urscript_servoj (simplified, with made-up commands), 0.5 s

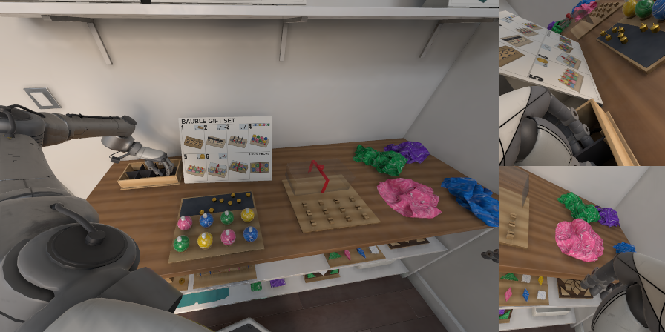R joints 52 108 -59 125 -106 45 -134, 477 -400 959, 0 0 -100, 100 0 0, 104, tips 9 -10 133, 25 112 135, 6 113 135, -11 113 131. L joints 46 97 -77 70 161 -60 -97, 466 671 838, 6 -7 -100, -61 79 -9, 14, tips 16 -35 134, 26 -65 135, 7 -66 135, -11 -45 64. Torso joints 668. Base. Head 27 40. Camera 129 40 1376, 68 35 -64, 46 -89 0
right: servoj([0.8996, 1.8787, -1.0246, 2.1760, -1.8480, 0.7868, -2.3431])
right: rq_move(0)
right: set_thumb([0.009, -0.010, 0.133])
right: set_index([0.025, 0.112, 0.135])
right: set_middle([0.006, 0.113, 0.135])
right: set_ring([-0.011, 0.113, 0.131])
left: servoj([0.8069, 1.6899, -1.3462, 1.2161, 2.8025, -1.0413, -1.6994])
left: rq_move(221)
left: set_thumb([0.016, -0.035, 0.134])
left: set_index([0.026, -0.065, 0.135])
left: set_middle([0.007, -0.066, 0.135])
left: set_ring([-0.011, -0.045, 0.064])
set_torso([0.668])
set_base([0.000, 0.000, 0.0000])
set_head([0.4751, 0.6950])

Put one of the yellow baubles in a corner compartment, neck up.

left: servoj([0.8562, 1.7572, -1.3207, 1.2827, 2.7390, -1.0625, -1.6060])
left: rq_move(216)
left: set_thumb([0.016, -0.034, 0.134])
left: set_index([0.025, -0.066, 0.135])
left: set_ring([-0.011, -0.044, 0.070])
set_base([0.000, 0.000, 0.0002])
